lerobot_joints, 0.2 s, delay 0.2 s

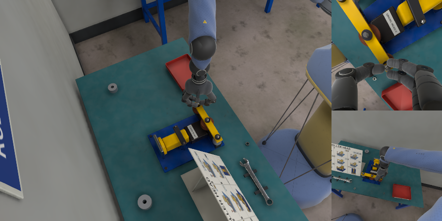R joints 119 41 -132 124 -60 5 -162, 626 -243 119, 0 0 -100, 85 -52 0, 3, tips 0 -16 158, 15 9 161, -15 10 160. Torso joints 751. Base. Camera 909 352 1182, -11 -50 -86, -93 35 -8
{"j1.pos": 118.6, "j2.pos": 41.2, "j3.pos": -131.8, "j4.pos": 124.3, "j5.pos": -60.4, "j6.pos": 5.2, "j7.pos": -161.9, "grip.pos": 2, "thumb_x.pos": 0.0, "thumb_y.pos": -15.8, "thumb_z.pos": 158.2, "index_x.pos": 15.2, "index_y.pos": 9.3, "index_z.pos": 161.1, "middle_x.pos": -15.2, "middle_y.pos": 10.1, "middle_z.pos": 160.2, "t1.pos": 751.1, "forward.pos": 0.0, "left.pos": 0.0, "turn_left.pos": 0.0}

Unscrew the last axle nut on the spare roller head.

{"j1.pos": 116.7, "j2.pos": 42.3, "j3.pos": -129.0, "j4.pos": 124.2, "j5.pos": -62.7, "j6.pos": 4.8, "j7.pos": -168.8, "grip.pos": 6, "thumb_x.pos": 0.0, "thumb_y.pos": -20.0, "thumb_z.pos": 158.1, "index_x.pos": 15.2, "index_y.pos": 12.8, "index_z.pos": 161.2, "middle_x.pos": -15.2, "middle_y.pos": 14.3, "middle_z.pos": 160.3, "t1.pos": 751.0, "forward.pos": 0.0, "left.pos": 0.1, "turn_left.pos": 0.0}
